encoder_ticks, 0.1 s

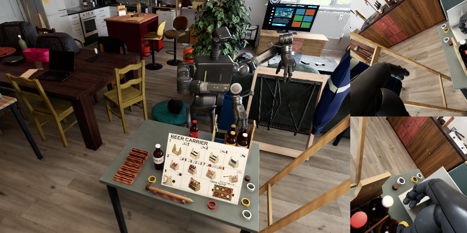R joints 98 8 -88 82 62 -78 67, 549 67 238, 1 -1 -100, 99 17 1, 37, tips 15 20 124, 24 73 126, 6 73 125, -10 40 66, -21 39 59. L joints 17 119 22 112 115 -79 31, 338 356 459, 0 0 -100, -100 0 0, 96, tips 15 12 123, 24 -105 124, 6 -106 125, -10 -40 66, -21 -39 60. Torso joints 312. Base. Camera 1476 -379 993, -81 5 -59, 6 100 1
3168,2144,1043,2980,2755,1163,2807,37,15,20,124,24,73,126,6,73,125,-10,40,66,-21,39,59,2247,3403,2301,3328,3352,1152,2400,96,15,12,123,24,-105,124,6,-106,125,-10,-40,66,-21,-39,60,312,0,0,2048

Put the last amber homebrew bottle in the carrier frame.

3179,2241,1071,3076,2808,1190,2697,37,15,20,124,24,73,126,6,73,125,-10,40,65,-21,39,60,2248,3401,2299,3328,3350,1152,2399,96,15,12,123,23,-106,124,6,-106,125,-10,-41,66,-21,-39,59,313,0,0,2048
